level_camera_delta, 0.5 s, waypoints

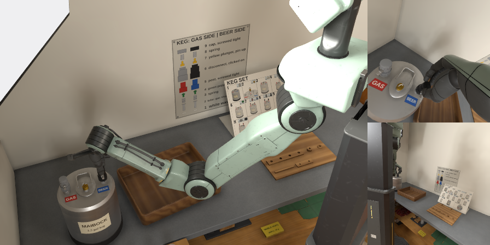R -331 1033 1004, -1 100 -1, -28 1 96, 20, tips 19 35 149, 31 74 150, 8 74 150, -13 51 68. Base. Camera 2115, -2 64 77, 100 3 0

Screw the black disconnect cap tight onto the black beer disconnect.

R499500500501484499505t500497500i500503500m501503500r500499500 B500500500
